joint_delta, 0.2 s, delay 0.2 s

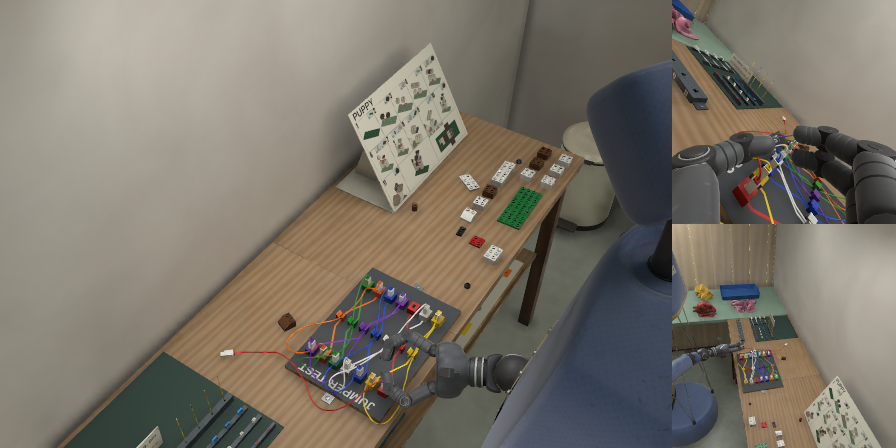R joints 6 54 -79 124 46 -8 78, 505 -104 121, 85 51 -16, 50 -64 59, 19, tips 0 -22 158, 15 20 160, -15 20 160. Torso joints 844. Base. Camera -80 654 1445, 49 -53 -69, -73 -68 -1

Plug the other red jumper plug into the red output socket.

R634524518543280346315499t500501500i500499500m500500500 B500500500
